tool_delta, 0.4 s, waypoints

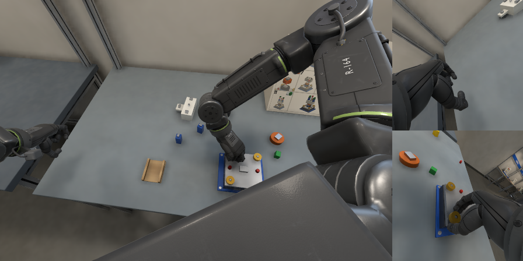R 122 519 240, 0 100 0, 75 0 -66, 33, tips 13 17 104, 20 61 106, 5 62 105, -8 34 55, -18 33 50. L -406 450 234, 0 100 0, -1 0 -100, 20, tips 14 -17 90, 14 -62 92, 5 -36 62, -9 -34 55, -18 -32 50. Base. Head -23 57. Camera 581, 0 84 54, 100 0 0

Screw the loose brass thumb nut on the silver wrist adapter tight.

R500500501500500504487t500505500i500490499m500493500r500500500l500500500 L500500500500500500501t500501501i501500500m500500500r500500500l501500499 B500500500
